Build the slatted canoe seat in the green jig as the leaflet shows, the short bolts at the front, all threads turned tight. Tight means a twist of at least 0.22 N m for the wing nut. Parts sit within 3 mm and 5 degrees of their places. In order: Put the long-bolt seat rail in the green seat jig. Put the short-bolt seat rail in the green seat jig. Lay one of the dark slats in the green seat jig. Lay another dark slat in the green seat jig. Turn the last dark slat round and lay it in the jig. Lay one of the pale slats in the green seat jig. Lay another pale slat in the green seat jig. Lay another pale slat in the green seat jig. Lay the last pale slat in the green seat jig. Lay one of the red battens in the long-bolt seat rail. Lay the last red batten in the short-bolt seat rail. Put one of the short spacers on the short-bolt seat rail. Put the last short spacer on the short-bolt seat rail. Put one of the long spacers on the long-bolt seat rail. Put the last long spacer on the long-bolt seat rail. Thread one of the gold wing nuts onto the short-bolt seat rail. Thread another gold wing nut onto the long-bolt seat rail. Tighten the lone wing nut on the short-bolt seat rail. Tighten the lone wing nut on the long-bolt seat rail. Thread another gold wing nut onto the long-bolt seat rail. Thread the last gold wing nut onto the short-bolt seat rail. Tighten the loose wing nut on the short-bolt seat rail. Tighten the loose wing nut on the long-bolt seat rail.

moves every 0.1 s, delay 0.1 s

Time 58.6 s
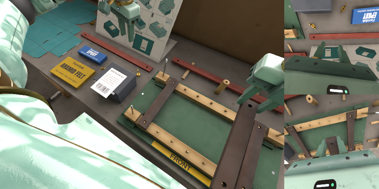C559 R570576288500600500582500443033e616542237 L485584368500600500435500576042e421540338 E535559

hold
R496502506
R491507514
R487521523500501500500
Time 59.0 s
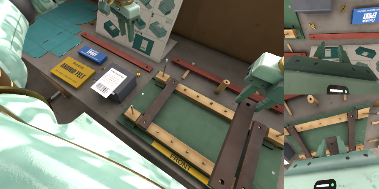C559 R568577290500600500582500443033e615542238 L485584368500600500435500576042e421540338 E535559

R485534527
R486543524
R490545517501501501500e480543507
R495538509e485537500
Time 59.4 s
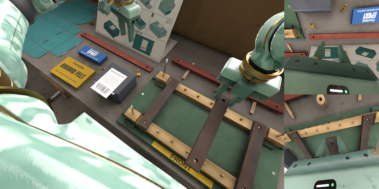C559 R563592300500600499582499442033e608552245 L485584368500600500435500576042e421540338 E535559

R498528503e491526496
R499516500e495515497
R500509499
R500504499
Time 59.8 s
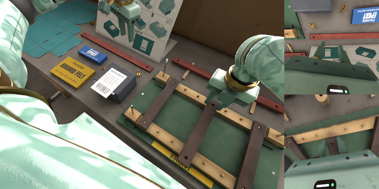C559 R562602301500600500581500442033e603564245 L485584368500600500435500576042e421540338 E535559

hold
hold
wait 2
R504499504499500500500
R507498509
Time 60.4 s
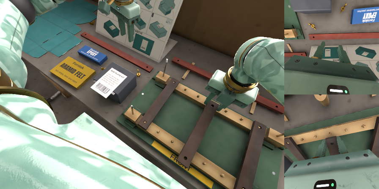C559 R562603301500600500581501442033e603565244 L485584368500600500435500576042e421540338 E535559

R508497512499499500500
R507498511499499500500
R504499507
R501501502
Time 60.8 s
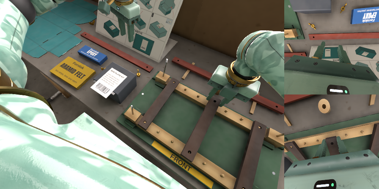C559 R565603306500600499582499443033e602564246 L485584368500600500435500576042e421540338 E535559

hold
R500500499
hold
hold
hold
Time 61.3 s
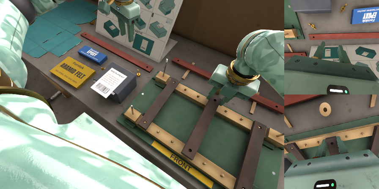C559 R566603306500600499582499443033e601564247 L485584368500600500435500576042e421540338 E535559

R500500500
R500501500499500499500
R500503499
R500504499
R499506499
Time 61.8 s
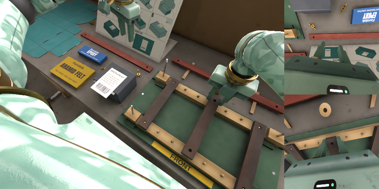C559 R566604306501600498582498443033e601564247 L485584368500600500435500576042e421540338 E535559

R500505500
R500505500
R500505499
R500505499
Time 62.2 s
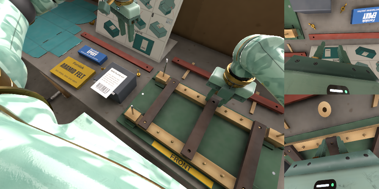C559 R566607307501600498582498443033e601566247 L485584368500600500435500576042e421540338 E535559

R500503500
hold
hold
hold
E491500
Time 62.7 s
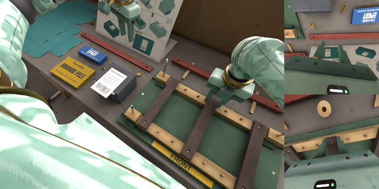C559 R566607307501600498582498443033e600567246 L485584368500600500435500576042e421540338 E535559

E469500
E437500
E404500
E376500
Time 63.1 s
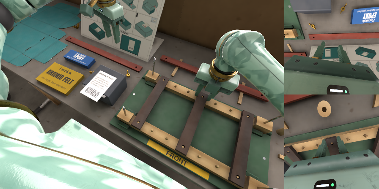C559 R554607315501600498590498456033e597567261 L465584364500600500424500565042e406540325 E526559

E358500
E352500
E359500
E378500
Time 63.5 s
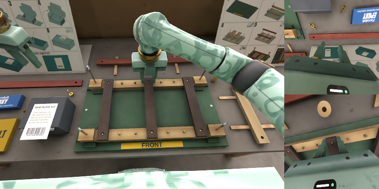C559 R500607331502600499599498512033e566567309 L399584323500600500401500513042e372540258 E493559

E408500
E444500
hold
hold
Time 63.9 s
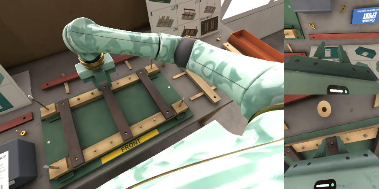C559 R464607323502600500587498548033e533567328 L373584278500600500403500475042e372540207 E471559

hold
hold
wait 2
R500501500500500500510
R500500500500500500509
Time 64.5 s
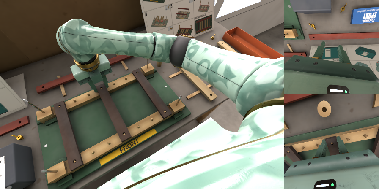C559 R462607323502600500586498550033e531567329 L372584276500600500404500473042e372540205 E470559

hold
R501496499
R501485499
R504472500
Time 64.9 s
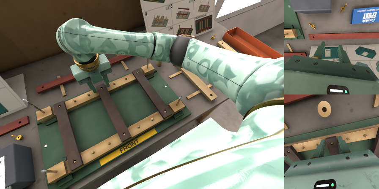C559 R462606322502600500586498550042e531567329 L372584276500600500404500473042e372540205 E470559

R517461504
R532456508e527468518
R548464512500500500500
R558477515
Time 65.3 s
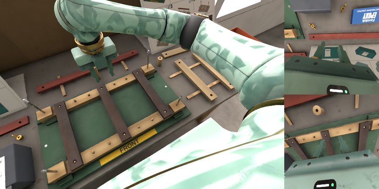C559 R471591325501600500587499550042e537556335 L372584276500600500404500473042e372540205 E470559

R563488516
R564494516
R565498516e565501493
R565501517
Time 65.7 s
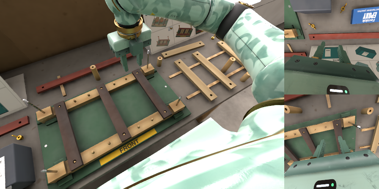C559 R496586332501600500587499550042e562550338 L372584276500600500404500473042e372540205 E470559

R565504516500501499500
R565505516
R565507516
R565509517500500500500
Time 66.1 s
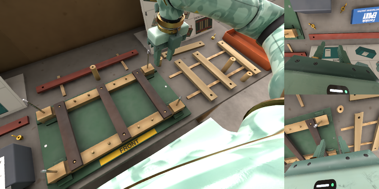C559 R523587338501600500587499549042e589551330 L372584276500600500404500473042e372540205 E470559

R565511517
R564512516
R563513515
R562513516
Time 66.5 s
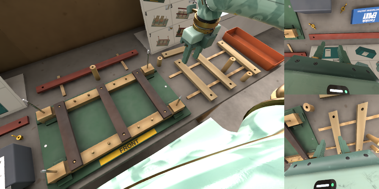C559 R550592345500600500587500549042e612544314 L372584276500600500404500473042e372540205 E470559

R560514516500500500500
R557516515
R544516511
R529514507501500500500
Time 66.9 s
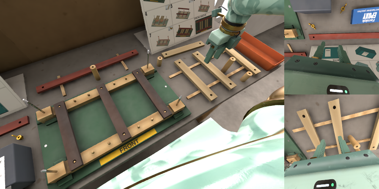C559 R575598352500600500587500549042e621527302 L372584276500600500404500473042e372540205 E470559

R513508503
hold
hold
hold
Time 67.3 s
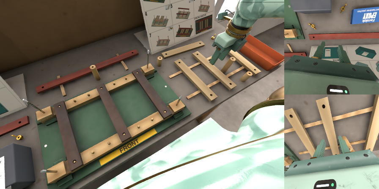C559 R580601353500600500587500549042e622524299 L372584276500600500404500473042e372540205 E470559

R500500500
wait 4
R501512497
R501524496
R501528497
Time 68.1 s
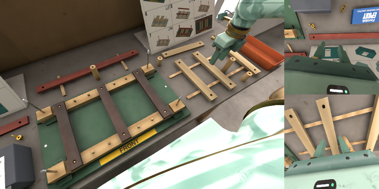C559 R580603353500600500587500549042e622524300 L372584276500600500404500473042e372540205 E470559

R501524498
R501514499
R500505499
hold
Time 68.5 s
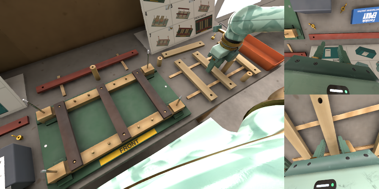C559 R580613352500600500587500549042e622527301 L372584276500600500404500473042e372540205 E470559

hold
R501500500500500500460
R501500500500500500460
R500500500500500500467
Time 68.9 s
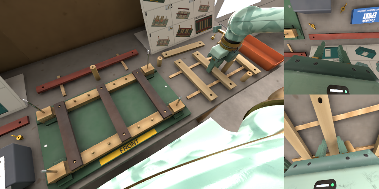C559 R580613352500600500587500549033e622527302 L372584276500600500404500473042e372540205 E470559

hold
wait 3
R499485499
R496469497
R485455492
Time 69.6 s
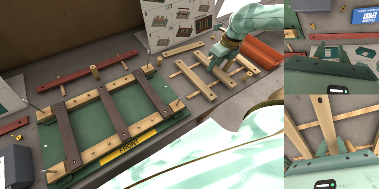C559 R580609352500600500587500549033e622527301 L372584275500600500404500473042e372540204 E470559

R473450486
R462452481499499500500
R455458478
R450464476
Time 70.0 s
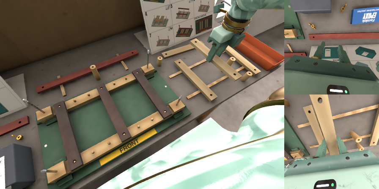C559 R567590346500600500587499549033e622522299 L372584276500600500404500473042e372540205 E470559

R448469474e480551534
R445474473e467559543
R442479474e452544549
R439486473e446519548
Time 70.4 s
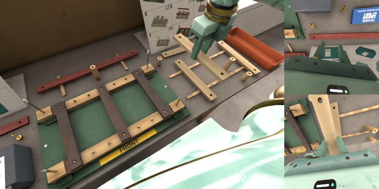C559 R545578335500600500587500549033e614540312 L372584276500600500404500473042e372540205 E470559

R438492471e446498543
R439500470e444491537
R440508470e441495532
R442518472
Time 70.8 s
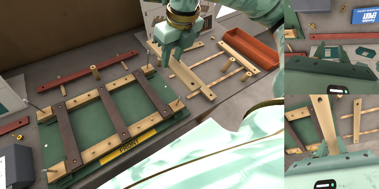C559 R520576324501600500587499549033e591543330 L372584276500600500404500473042e372541205 E470559

R446528474
R458540478
R470549484
R484546491
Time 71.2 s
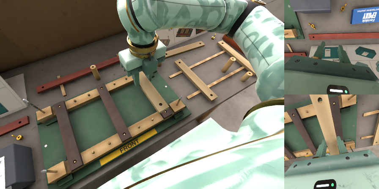C559 R500589314501600500587499550033e568549337 L372584276500600500404500473042e373540205 E470559

R494535496
R499522499e504523491
R500512499
hold
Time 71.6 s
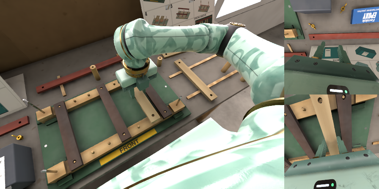C559 R497603313501600500587500550033e564562334 L372584276500600500404500473042e372541205 E470559

hold
hold
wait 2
R501501499
R500502499
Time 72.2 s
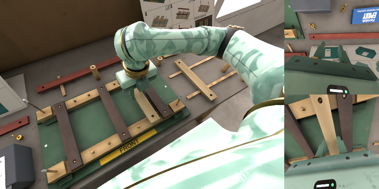C559 R497603313500600500587500550033e565563333 L372584276500600500404500473042e372540205 E470559

R500504499501501500500
R500505499
R500505499500500500500
R500505499
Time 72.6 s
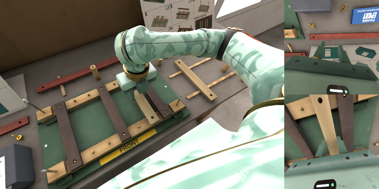C559 R497605312501600501587499549033e565565333 L372584276500600500404500473042e372540205 E470559

R500505500
R500505500
R500505499
hold
